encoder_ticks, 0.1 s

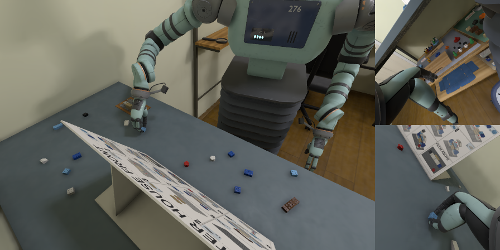R joints -5 59 -5 121 57 -68 47, 395 -372 813, 0 0 -100, 100 6 0, 3, tips 13 28 104, 13 51 105, 6 37 57. L joints -41 19 -17 119 2 -37 31, 174 250 641, 0 0 -100, -100 0 0, 81, tips 13 10 103, 18 -89 104, 3 -90 105. Torso joints 243. Base. Camera 777 -2 1286, -66 -31 -68, -40 92 -4
1987,2723,1996,3427,2700,1278,2580,3,13,28,104,13,51,105,6,37,57,1581,2267,1860,3396,2069,1627,2403,81,13,10,103,18,-89,104,3,-90,105,243,0,0,2048

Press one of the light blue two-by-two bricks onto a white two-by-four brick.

1988,2724,1997,3428,2700,1277,2581,0,14,41,100,15,39,101,6,37,55,1581,2267,1860,3396,2069,1627,2403,81,13,10,103,18,-89,104,3,-90,105,243,0,0,2048
